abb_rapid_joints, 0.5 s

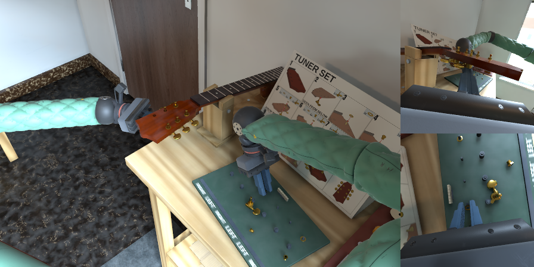R joints 108 31 -118 102 -76 96 4, 723 -160 847, -22 -40 -89, -88 48 0, 14. L joints 80 63 -92 109 17 43 -114, 729 170 973, 6 -98 17, -100 -7 0, 0. Torso joints 518. Base. Camera 73 -295 1719, 62 33 -71, 46 -89 -1
T_ROB_R: MoveAbsJ [108.5,30.8,-117.8,102.5,-76.0,96.3,3.9], vmax, fine, tool0;
T_ROB_R: g_MoveTo 13.7;
T_ROB_L: MoveAbsJ [80.1,63.0,-91.7,109.2,16.6,43.4,-114.3], vmax, fine, tool0;
T_ROB_L: g_MoveTo 0.0;
Set_torso [517.6];
Set_base [0.0,0.0,0.0];

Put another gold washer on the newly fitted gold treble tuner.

T_ROB_R: MoveAbsJ [111.4,29.7,-112.0,102.7,-72.4,93.4,5.9], vmax, fine, tool0;
T_ROB_R: g_MoveTo 12.1;
T_ROB_L: MoveAbsJ [79.8,62.9,-91.3,109.3,17.3,43.5,-114.8], vmax, fine, tool0;
